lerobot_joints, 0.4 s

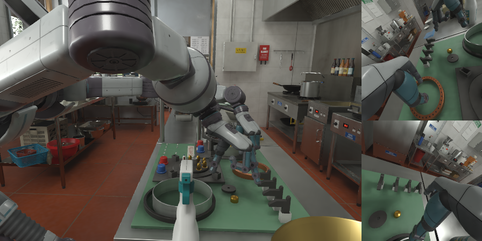R joints 147 35 -122 111 -113 80 -65, 759 -147 136, 0 0 -100, 80 -60 0, 85, tips 21 -14 152, 22 129 153, 8 54 93. L joints 120 37 -92 73 111 -56 -37, 893 126 102, -1 -1 -100, -42 91 0, 20, tips 22 -30 153, 22 -87 155, 9 -54 91. Torso joints 363. Camera 530 -849 466, 8 97 -22, 100 -9 1
{"right_j1.pos": 147.0, "right_j2.pos": 35.0, "right_j3.pos": -122.2, "right_j4.pos": 111.2, "right_j5.pos": -112.5, "right_j6.pos": 80.5, "right_j7.pos": -64.8, "right_grip.pos": 72, "right_thumb_x.pos": 21.2, "right_thumb_y.pos": -14.1, "right_thumb_z.pos": 151.5, "right_index_x.pos": 21.9, "right_index_y.pos": 129.2, "right_index_z.pos": 152.9, "right_middle_x.pos": 8.4, "right_middle_y.pos": 54.0, "right_middle_z.pos": 93.4, "left_j1.pos": 120.0, "left_j2.pos": 37.0, "left_j3.pos": -91.5, "left_j4.pos": 72.7, "left_j5.pos": 111.3, "left_j6.pos": -55.7, "left_j7.pos": -36.9, "left_grip.pos": 17, "left_thumb_x.pos": 21.9, "left_thumb_y.pos": -29.5, "left_thumb_z.pos": 153.4, "left_index_x.pos": 22.2, "left_index_y.pos": -87.1, "left_index_z.pos": 154.9, "left_middle_x.pos": 9.0, "left_middle_y.pos": -53.5, "left_middle_z.pos": 91.0, "t1.pos": 362.6}

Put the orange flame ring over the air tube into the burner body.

{"right_j1.pos": 146.9, "right_j2.pos": 35.0, "right_j3.pos": -122.2, "right_j4.pos": 111.2, "right_j5.pos": -112.5, "right_j6.pos": 80.4, "right_j7.pos": -64.8, "right_grip.pos": 72, "right_thumb_x.pos": 21.2, "right_thumb_y.pos": -14.3, "right_thumb_z.pos": 151.5, "right_index_x.pos": 21.5, "right_index_y.pos": 129.3, "right_index_z.pos": 152.2, "right_middle_x.pos": 8.4, "right_middle_y.pos": 54.0, "right_middle_z.pos": 93.2, "left_j1.pos": 117.2, "left_j2.pos": 33.9, "left_j3.pos": -91.0, "left_j4.pos": 66.7, "left_j5.pos": 112.1, "left_j6.pos": -55.4, "left_j7.pos": -42.7, "left_grip.pos": 17, "left_thumb_x.pos": 22.1, "left_thumb_y.pos": -29.3, "left_thumb_z.pos": 153.4, "left_index_x.pos": 22.2, "left_index_y.pos": -87.1, "left_index_z.pos": 154.9, "left_middle_x.pos": 8.9, "left_middle_y.pos": -53.8, "left_middle_z.pos": 92.1, "t1.pos": 363.5}
